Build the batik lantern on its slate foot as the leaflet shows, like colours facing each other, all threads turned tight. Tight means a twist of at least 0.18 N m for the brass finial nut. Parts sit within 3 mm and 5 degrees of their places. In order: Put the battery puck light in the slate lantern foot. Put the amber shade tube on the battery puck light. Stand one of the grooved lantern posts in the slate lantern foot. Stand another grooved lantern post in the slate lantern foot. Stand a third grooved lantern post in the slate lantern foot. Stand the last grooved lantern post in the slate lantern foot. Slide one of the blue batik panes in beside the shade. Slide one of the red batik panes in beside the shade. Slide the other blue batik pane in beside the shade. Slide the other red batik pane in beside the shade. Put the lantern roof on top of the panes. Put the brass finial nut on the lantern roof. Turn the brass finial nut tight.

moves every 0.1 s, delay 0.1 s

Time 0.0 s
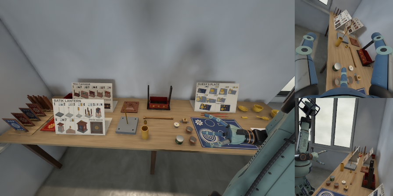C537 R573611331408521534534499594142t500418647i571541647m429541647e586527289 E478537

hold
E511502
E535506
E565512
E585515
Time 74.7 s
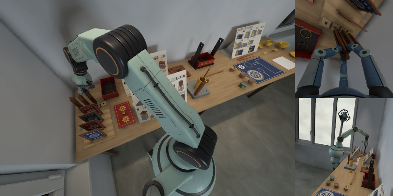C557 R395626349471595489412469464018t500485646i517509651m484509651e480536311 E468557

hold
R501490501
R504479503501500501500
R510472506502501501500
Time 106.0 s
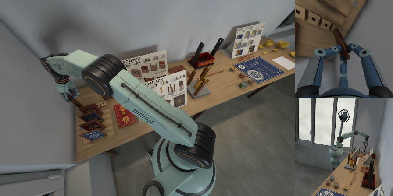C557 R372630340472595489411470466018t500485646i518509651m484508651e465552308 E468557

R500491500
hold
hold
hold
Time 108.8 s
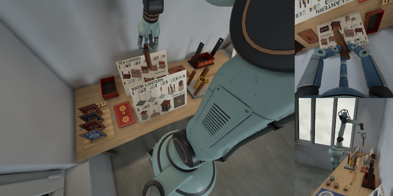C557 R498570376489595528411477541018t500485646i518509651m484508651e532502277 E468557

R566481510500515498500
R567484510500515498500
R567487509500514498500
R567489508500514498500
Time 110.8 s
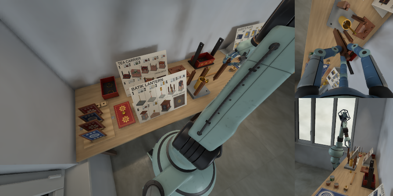C557 R625605385489595529467469589018t500485646i518509652m484508651e573520310 E468557

R506547499
R503539499500501500500
R501528500
R501518500500500500500
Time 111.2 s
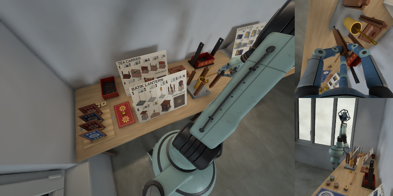C557 R627623384488595530468468589018t500485646i518509652m484508651e578524314 E468557

R500509500
hold
hold
hold
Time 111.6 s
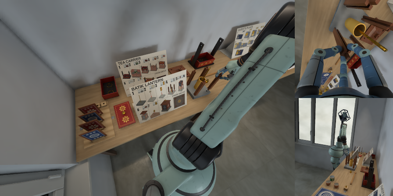C557 R627628384488595529468468589018t500485646i518509652m484508651e579526315 E468557

hold
R500501500
R500503501
R499504501
R499505501
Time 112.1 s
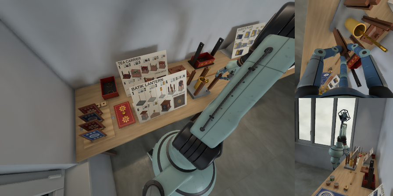C557 R627628385488595530468468589018t500485646i518509652m484508651e580526316 E468557

R500505501
R500505502
R500505501
R500505500
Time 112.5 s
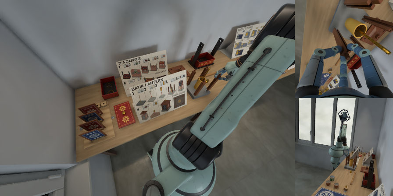C557 R627631385488595529468468589018t500485646i518509652m484508651e580528316 E468557

R500505500
R500505500501500500500
R500505500
R501505499
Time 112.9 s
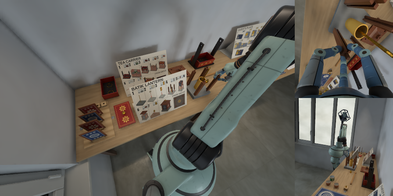C557 R627633385488595530468468589018t500485646i518509652m484508651e581528317 E468557

R501505499
R500505499501500501500
R500505499
R500505499
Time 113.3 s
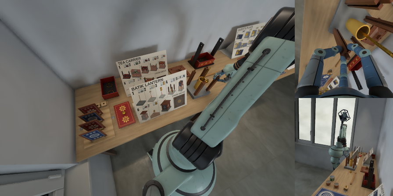C557 R627635385487594531468467589018t500485646i518509652m484508651e582529317 E468557

R500504500
hold
hold
hold
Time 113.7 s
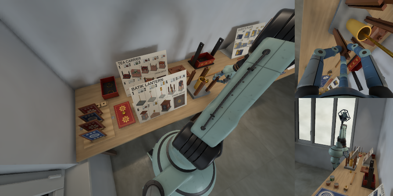C557 R627637385487594531468467589018t500485646i518509652m484508651e582530317 E468557

Rt500489499i507504499m493504499
Rt500491497
Rt500491497i507505499m493505499
Rt500493501i506504499m493505499
Rt500497503i503503498
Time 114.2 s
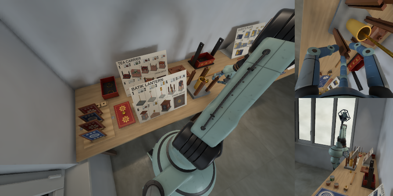C557 R627636385487594531468466589035t500475643i524513650m478512649e582530317 E468557

Ri501502498m497502498
Ri500501498m499501498
hold
hold
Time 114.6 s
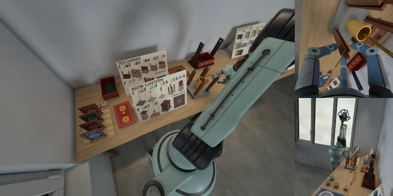C557 R627636385487594531468466589041t500473646i526515647m474514647e582530317 E468557

Ri501500499
hold
Rm500501500
R500499499i499500500m501500500
R501491496t500504499i493496498m507496498
R502481494t500501500i496498500m503498500
R502472492t500505499i494496498m507496498
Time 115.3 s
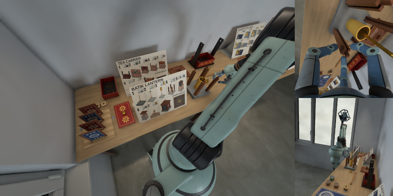C557 R628633383487594531468466589034t500475646i522512646m478513646e581528316 E468557

R501467491500500499500t500499501i501500501m499500501
R492468493499500497500i501501501
R480470496499500496500
R463472499499501494500m499501500
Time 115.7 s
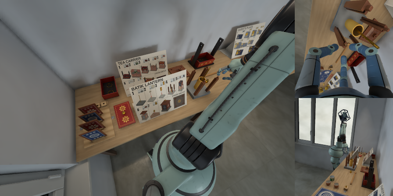C557 R624619381491595531467468589034t500475647i522513647m478512647e573519310 E468557

R449475500498501492500
R441479499498501491500
R437483498498501492500
R436486497499500494500
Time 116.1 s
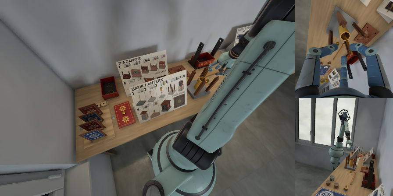C557 R600610380504596529465474590035t500475647i522513647m478513647e553509301 E468557

R437489497500500496500
R437491495
R437493494
R438494492500499502500
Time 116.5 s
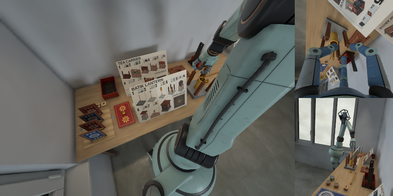C557 R573606378508595529464475590035t500475647i522513647m478513647e540504290 E468557

R438495491500499503500
R438495489499499505500
R438496488499499506500
R439497486498499506500
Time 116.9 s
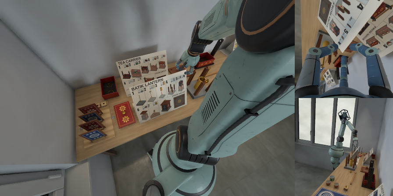C557 R549604374504595529464474590035t500474647i522513647m478513647e535502282 E468557

R438498484497498506500
R439498483496499505500
R438499481495499505500
R439499479495499505500
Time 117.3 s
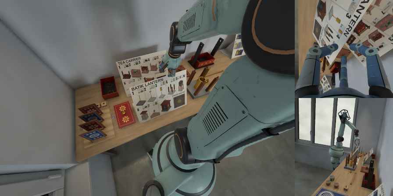C557 R523603366498597526465475590035t500474647i522513647m478513647e533501275 E468557

R440500478495499505500
R441500476495499504500
R441500474496499504500
R441501472498499505500
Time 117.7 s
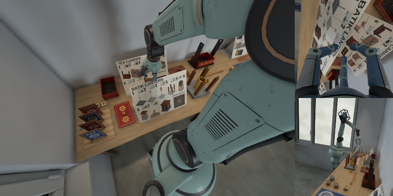C557 R494603354492598519465479591035t500474647i522513647m478513647e533501274 E468557

R443502470499498506500
R444503468499498507500
R446504467499499507500
R446506466499499507500
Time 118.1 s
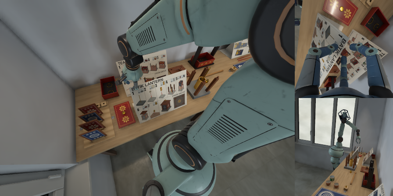C557 R473603343486597519465477591035t500474647i522513647m478513647e533501274 E468557

R446507464497499506500
R448507463496499503500
R448508462495499501500
R449511461493499499500
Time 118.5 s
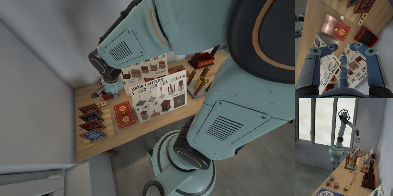C557 R447607324480597515466479591035t500474647i522513647m478513647e525503279 E468557

R451513460492499497500
R452515459492499495500
R454518459493499494500
R456524459493500493500
